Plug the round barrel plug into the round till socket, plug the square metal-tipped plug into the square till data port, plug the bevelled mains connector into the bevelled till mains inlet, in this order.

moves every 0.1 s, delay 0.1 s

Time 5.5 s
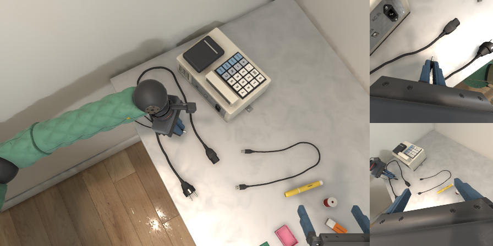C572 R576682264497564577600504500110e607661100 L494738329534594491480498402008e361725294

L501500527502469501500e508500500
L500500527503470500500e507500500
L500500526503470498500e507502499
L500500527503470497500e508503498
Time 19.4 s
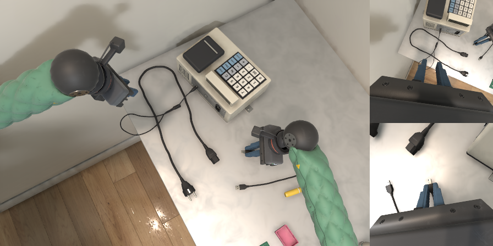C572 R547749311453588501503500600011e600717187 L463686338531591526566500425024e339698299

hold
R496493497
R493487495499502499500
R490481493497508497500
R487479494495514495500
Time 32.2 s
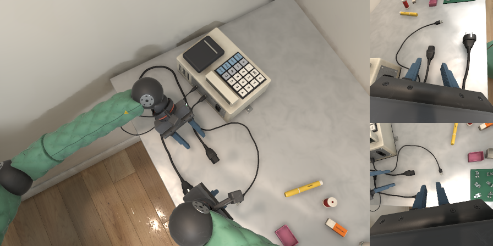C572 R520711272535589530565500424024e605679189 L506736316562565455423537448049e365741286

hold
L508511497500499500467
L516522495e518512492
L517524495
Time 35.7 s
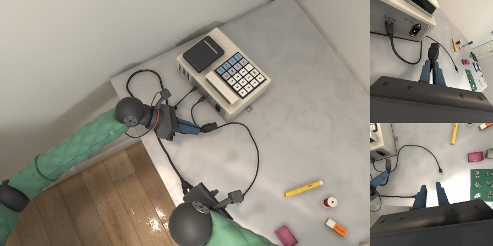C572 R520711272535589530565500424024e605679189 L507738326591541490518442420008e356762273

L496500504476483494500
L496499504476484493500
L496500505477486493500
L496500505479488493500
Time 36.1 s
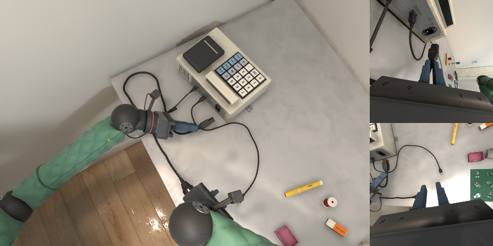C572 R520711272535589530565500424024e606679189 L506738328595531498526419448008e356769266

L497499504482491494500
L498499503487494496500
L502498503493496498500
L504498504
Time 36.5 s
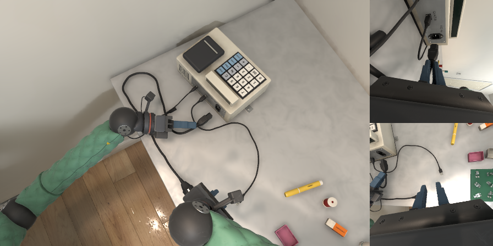C572 R520711272535589530565500424024e605679189 L505739330597525503524407471008e357775261

L504498504
L502499503
hold
hold
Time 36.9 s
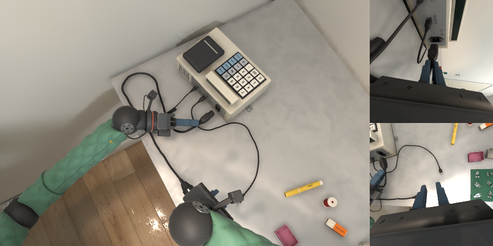C572 R520711272535589530565500424024e605679190 L507739332597524504525407472008e359774262

hold
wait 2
L505498504500498500500
L510498508500496500500
L508498506
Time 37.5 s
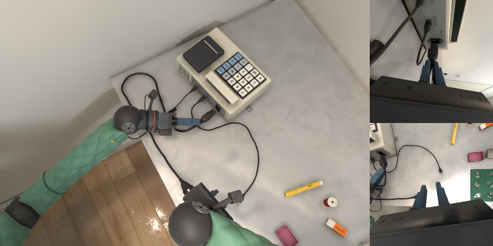C572 R520711272535589530565500424024e605679189 L509738333597525506525407473008e360774262

L503498502
L500498501
hold
L500498500
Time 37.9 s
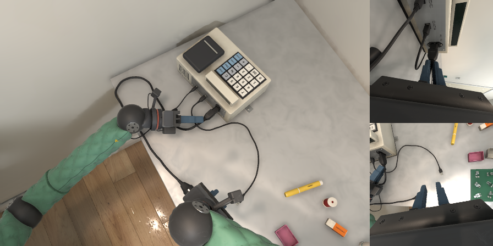C572 R520711272535589530565500424024e605679190 L510739334597525507526407473008e363773262

L501498500
L501498501
L501498501
hold
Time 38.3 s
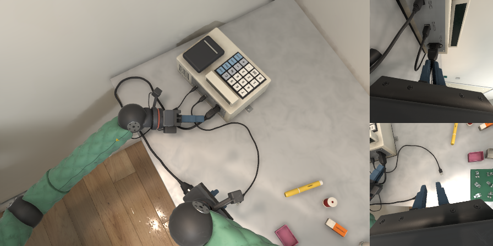C572 R520711272535589530565500424024e605679189 L511738335597525507526407473008e363773263

hold
hold
L501499501
L502498502
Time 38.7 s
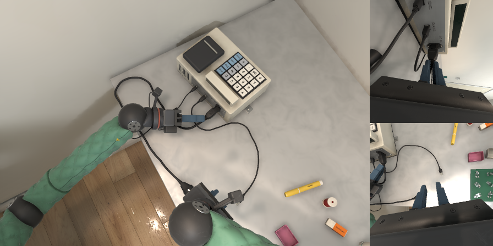C572 R520711272535589530565500424024e605679190 L512738335597525507526407473008e364773263

L503498503
L504498503
L504499504
L505499505
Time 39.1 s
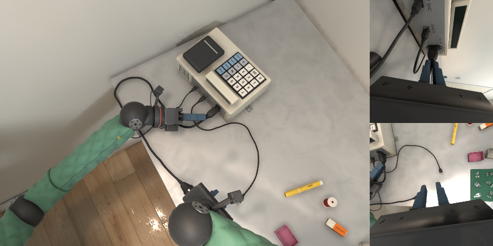C572 R520711272535589530565500424024e605679190 L513738336597525507526407473008e365772264

L505499504
L507499505
R499499500 L508499506
L509499507
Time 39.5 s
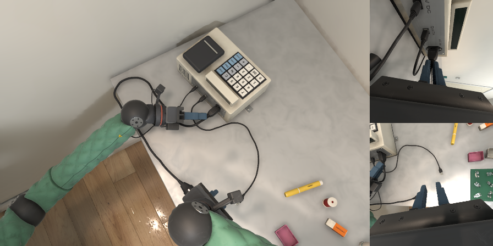C572 R520710272535588530565500424024e605679189 L513738337597525506526407473008e366771264

L508499506
L505498505
L502498502
L499498500
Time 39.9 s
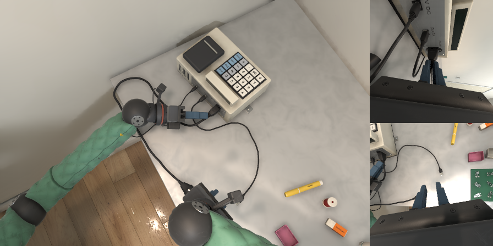C572 R520711272535589530565500424024e605679189 L514738338597525505525407473008e367771265

L499498499
hold
R498497498
L500498499
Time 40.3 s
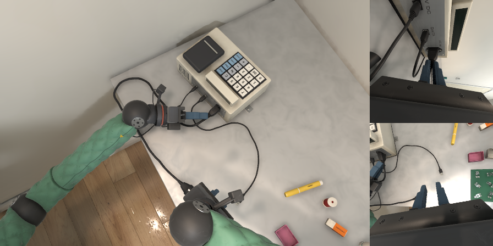C572 R520711272535589530565500424024e606679190 L514738337597525507525407473008e366771264

hold
L499498499
L499498499500499500514
hold
R498499500
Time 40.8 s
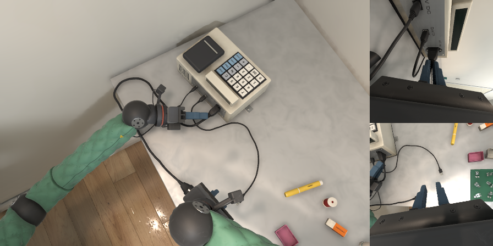C572 R520711272535589530565500424024e606679189 L514738337597525508526407473022e366771264

hold
L493495502
R499498499 L482489505500500501500
L472479505500500505500
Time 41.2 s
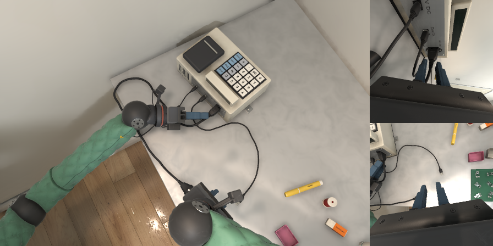C572 R520711272535589530565500424024e605679190 L513738338597525508526407473022e366771264

L468470501499501511500e481476522
L468464496499501518500e482463531
L470461490498500525500e486449539
L472460487498500528500
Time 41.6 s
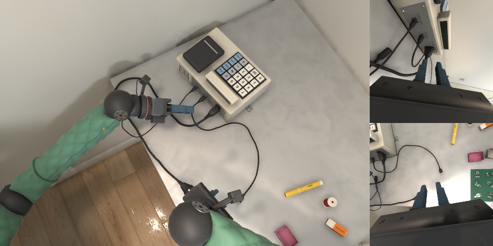C572 R520711272535589530565500424024e606679189 L499725338589544507544414474022e354756277

L473458486498500528500
R499498499 L475463487498500524500
L480471489498501518500
L486480493499501512500
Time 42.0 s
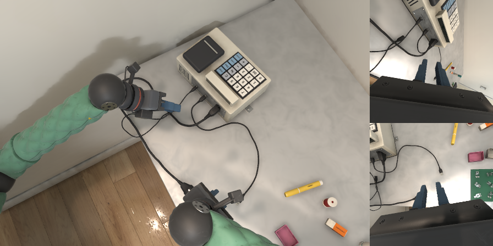C572 R520711272535589530565500424024e606679189 L489711333569572506571433477022e352737288

hold
L498497499
hold
hold
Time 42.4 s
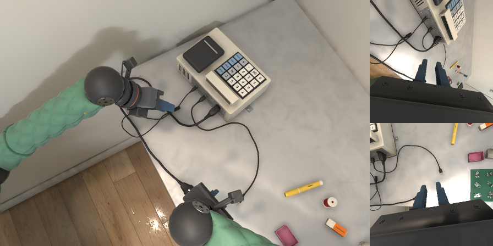C572 R520711272535589530565500424024e606679189 L486706332561579505577441477022e352729292

R498498499
hold
L500498498
hold
hold
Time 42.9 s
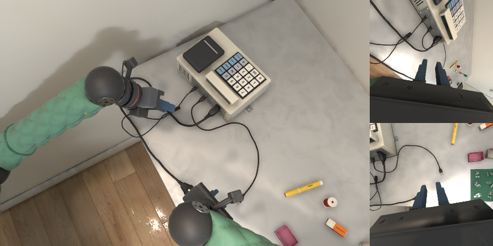C572 R520711272535589530565500424024e605679189 L486706331561579505577441477022e352729292

hold
hold
hold
hold
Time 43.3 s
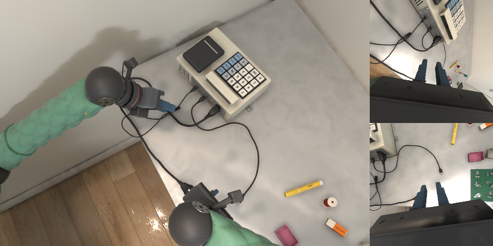C572 R520711272535589530565500424024e605679189 L486706331561579505577441477022e353729292

hold
hold
hold
hold
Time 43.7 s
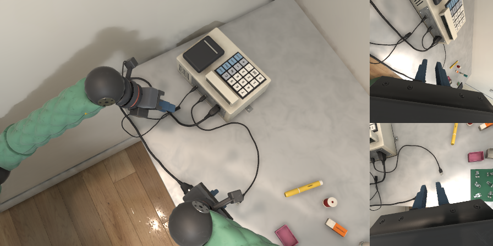C572 R520711272535589530565500424024e605679189 L486706331561579505577441477022e353729292

done
